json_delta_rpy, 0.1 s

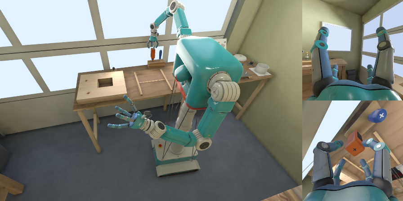R 180 -743 243, 4 -5 -100, -8 100 -5, 61, tips 0 -38 123, 38 0 123, 0 37 123, -37 0 123. L 515 280 420, 83 -24 51, -55 -52 65, 126, tips 0 73 123, 73 0 123, 0 -73 123, -73 0 123. Base. Camera 449 718 910, -13 -70 -70, -99 16 3

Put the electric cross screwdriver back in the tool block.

{"right": {"position": {"x": 14.4, "y": 9.9, "z": 5.3}, "rotation": {"roll": -2.7, "pitch": -1.2, "yaw": 1.9}}}
